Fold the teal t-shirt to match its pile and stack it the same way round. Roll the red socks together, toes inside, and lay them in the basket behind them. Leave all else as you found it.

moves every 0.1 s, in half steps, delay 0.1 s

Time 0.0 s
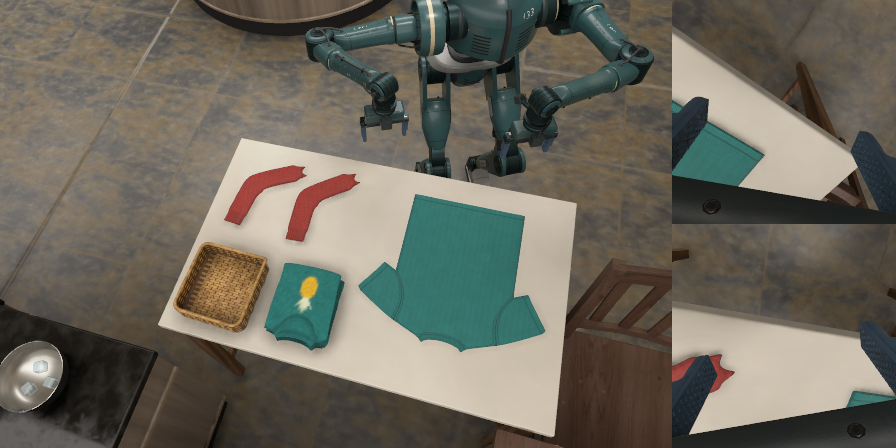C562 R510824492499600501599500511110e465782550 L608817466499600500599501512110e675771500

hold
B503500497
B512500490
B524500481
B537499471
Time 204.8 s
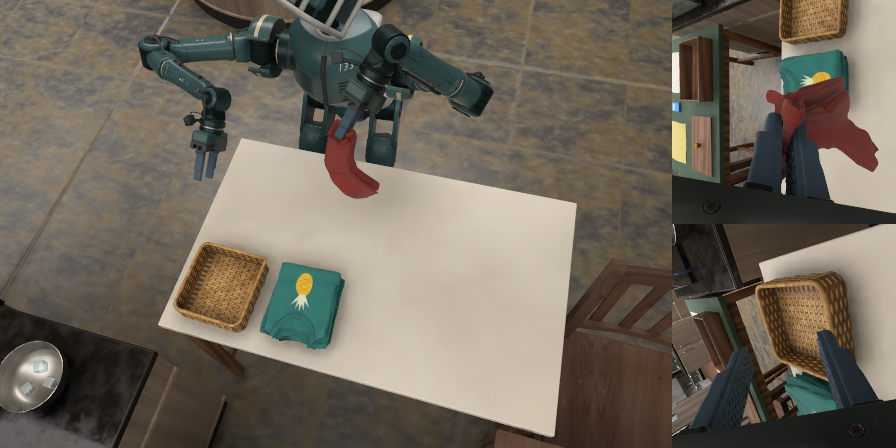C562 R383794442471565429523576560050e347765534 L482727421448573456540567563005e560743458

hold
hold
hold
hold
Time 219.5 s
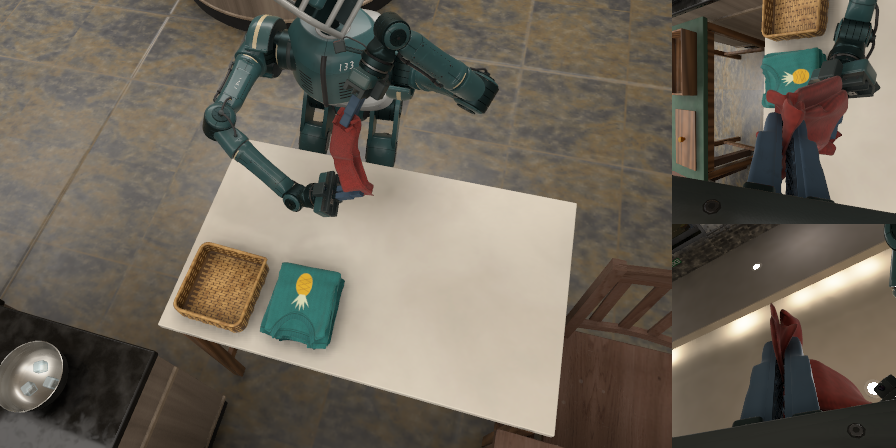C562 R492777415584451475515477596004e395777478 L486730433452577458540562568005e563743460

R491494492529486498500 L510524541508496498500
R491494492529486500500e499472502 L511530538507496496500
R493494492531486499500 L511534536507496496500
R493494492531486499500 L508536533507496496500
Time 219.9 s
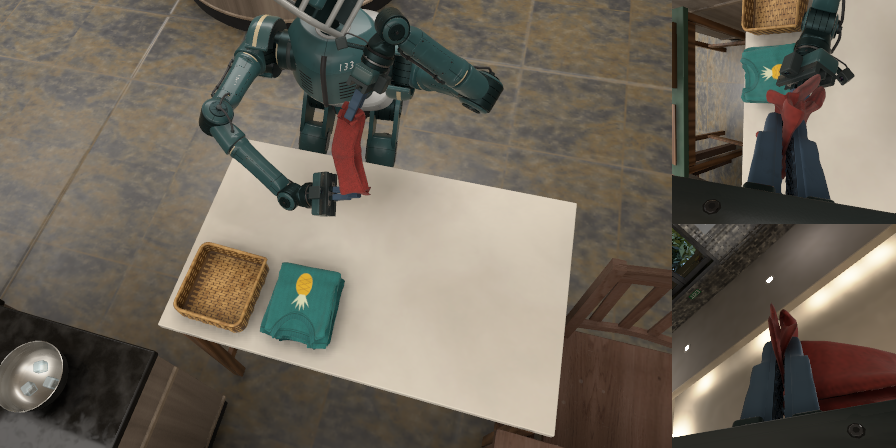C562 R491776414585455474506459591004e395774478 L488735440455580460539558572005e566744461

R491494492531486499500 L507536531507496496500
R491494492531486499500 L508540527507496496500
R491494492533486499500 L507542523508496498500
R491494490533486499500 L506546519510496497500
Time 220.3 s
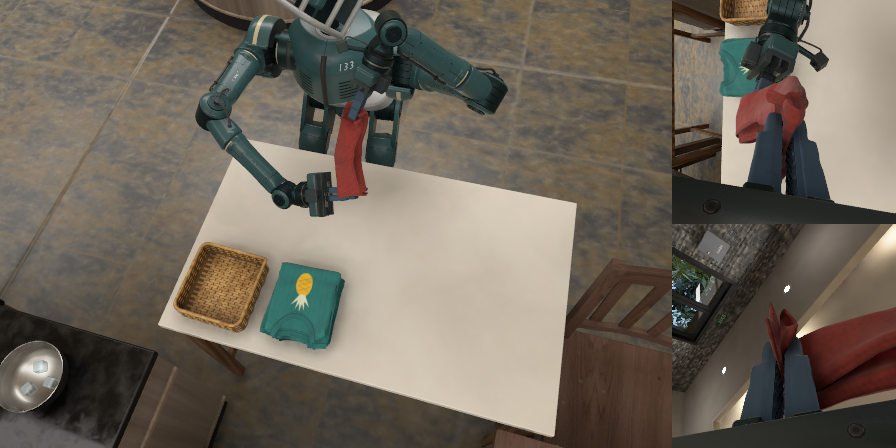C562 R489775412588460473497439579004e394769479 L489744447459583463538553576005e569746461

R491494490533488499500 L503546516509496495500
R491494492531488499500 L501548510507496496500
R491494492532488497500 L500550506507496496500e513512502
R493494492532488497500 L501550502508496498500
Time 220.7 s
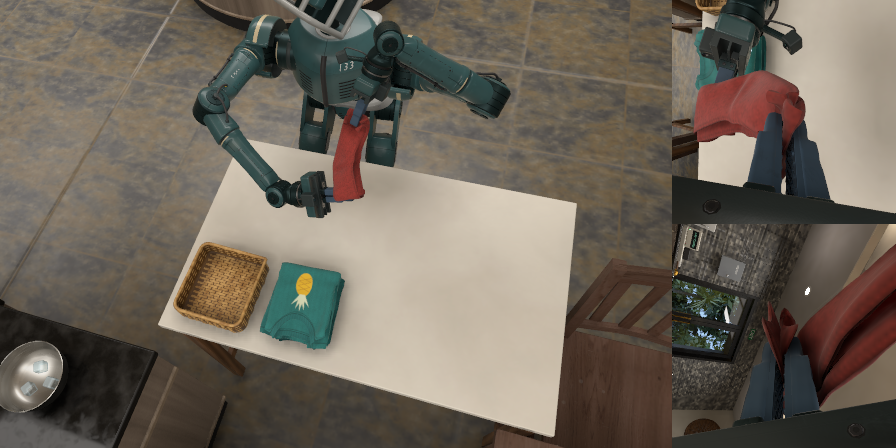C562 R487773411590466473490422562004e394765480 L490754450462586466537548580005e571749461

R493496492533490499500 L499548498508496498500
R493494492531490499500 L498548492508496498500
R491494492531490499500 L497546488507494496500
R492496494531492499500 L496542487507496496500
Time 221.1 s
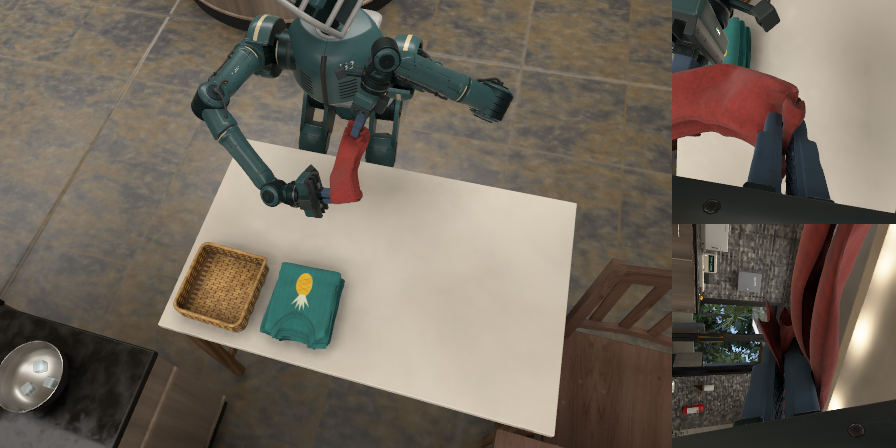C562 R485772409592471472484410541004e394761481 L490764449465588470535543583005e574753461

R492494494529492498500e507478504 L494540487508496498500
R493494492529494498500 L494538485508496498500
R495494491527494498500 L494536481508496498500
R494496493527494498500e497494503 L494532481506496498500
